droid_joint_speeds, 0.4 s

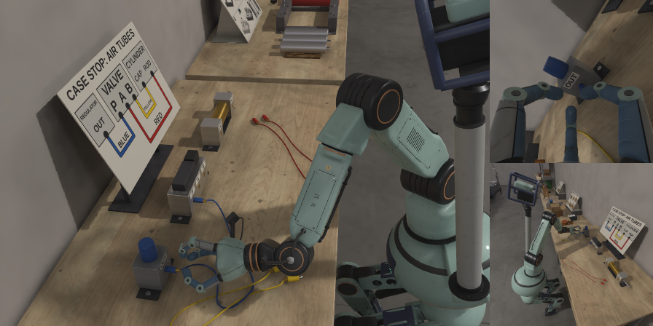R joints -49 24 111 -123 62 -38, 531 352 76, 98 3 -21, -21 -3 -98, 29, tips 0 -22 133, 20 12 133, -19 11 133. Torso joints 95. Base. Camera 224 961 856, 19 -77 -61, -98 -19 -6

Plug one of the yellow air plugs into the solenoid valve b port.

[-0.06, -0.10, 0.05, 0.08, 0.01, -0.08, 0.80, 0.000, 0.000, 0.000, 0.000, 0.000, 0.000, 0.000, 0.000, 0.000, 0.000, 0.000, 0.000, 0.000]
